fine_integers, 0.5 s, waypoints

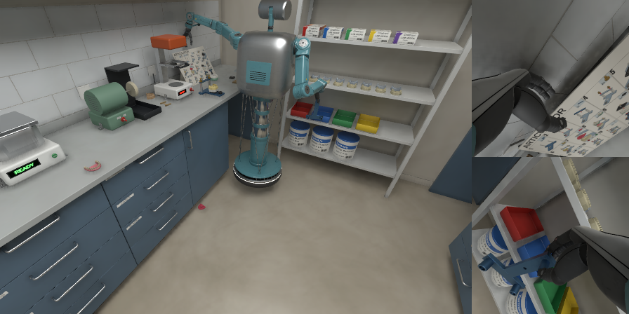R 265 -396 857, 20 -21 -96, 94 31 13, 24, tips 15 26 124, 24 65 125, 6 65 125. L 172 787 1205, -20 -27 -94, -11 -95 29, 53, tips 15 -13 124, 24 -80 126, 6 -80 125. Base. Camera -1688 -536 1580, 74 34 -58, 42 -91 1
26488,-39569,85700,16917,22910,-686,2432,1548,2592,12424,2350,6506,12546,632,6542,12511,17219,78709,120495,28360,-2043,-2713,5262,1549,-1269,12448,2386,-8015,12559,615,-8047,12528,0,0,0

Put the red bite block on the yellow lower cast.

26487,-39544,85761,16899,22920,-689,919,1648,5392,11424,2131,5000,12038,549,4964,11815,17208,78716,116336,28355,-2044,-2713,5287,1546,-1213,12440,2383,-8037,12561,614,-8068,12532,-17,-21,1
